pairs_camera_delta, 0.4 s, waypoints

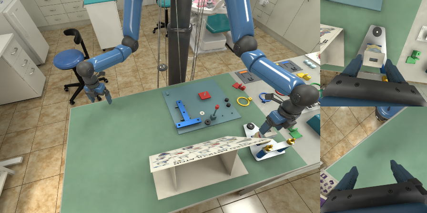R -338 -35 904, 4 62 79, 99 9 -13, 94. L 497 101 707, 4 62 79, 97 -22 12, 68. Base. Camera 761, -4 -62 -79

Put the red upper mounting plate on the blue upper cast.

R: position x=+0 y=+0 z=+0 | L: position x=-28 y=-29 z=+24 grip=+6 | base forward=+0 left=+0 turn_left=+0.0
